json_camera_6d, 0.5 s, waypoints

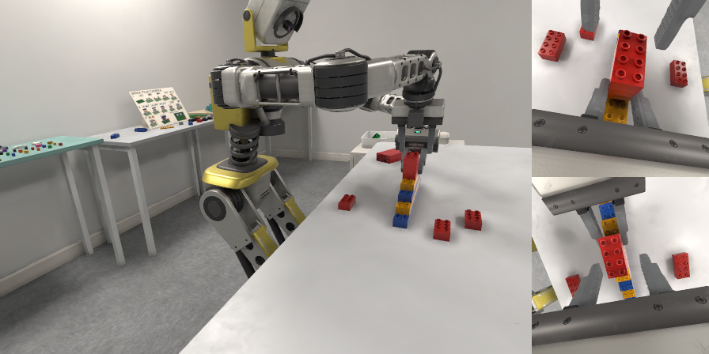R 384 -76 826, 20 84 51, 87 10 -49, 54. L 399 -24 884, -34 84 -42, -86 -11 49, 31. Base. Camera 373, -7 -95 -31
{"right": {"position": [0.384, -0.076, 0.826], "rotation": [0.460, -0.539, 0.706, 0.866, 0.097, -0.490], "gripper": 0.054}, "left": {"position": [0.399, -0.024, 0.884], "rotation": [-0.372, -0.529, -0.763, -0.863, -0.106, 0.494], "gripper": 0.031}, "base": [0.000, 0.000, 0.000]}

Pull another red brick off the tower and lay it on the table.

{"right": {"position": [0.379, -0.076, 0.836], "rotation": [0.459, -0.541, 0.705, 0.868, 0.100, -0.487], "gripper": 0.054}, "left": {"position": [0.399, -0.025, 0.884], "rotation": [-0.372, -0.529, -0.763, -0.863, -0.106, 0.494], "gripper": 0.021}, "base": [0.000, 0.000, 0.000]}
